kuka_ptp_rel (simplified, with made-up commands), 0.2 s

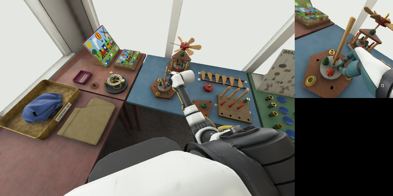R joints 13 21 86 17 -58 28, 542 -367 84, 14 23 -96, 91 -41 4, 3, tips 16 34 124, 16 59 125, 6 45 63, -10 43 56, -22 42 51. Torso joints 442. Base. Camera 59 -27 732, 52 -18 -83, -32 -95 0

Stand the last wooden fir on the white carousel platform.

GRIP(1.3)
SET_thumb({thumb_x -0.7, thumb_y -8.6, thumb_z 2.5})
SET_index({index_x -1.2, index_y 8.6, index_z 2.6})
